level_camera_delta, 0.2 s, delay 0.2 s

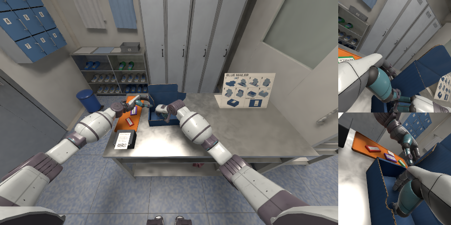R -58 706 600, -1 98 22, -80 -13 59, 47, tips 20 28 152, 29 91 155, 7 99 158. L -147 611 658, 94 35 7, 7 1 -100, 33, tips 21 -30 154, 30 -84 154, 6 -83 154. Base. Head 0 48. Camera 1533, 0 74 67, 100 0 0

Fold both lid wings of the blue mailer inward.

R502518500511499502502t503494503i500500500m499493496 L525499511499500500492t501499500i500506500m500508500 B500500500 E500500
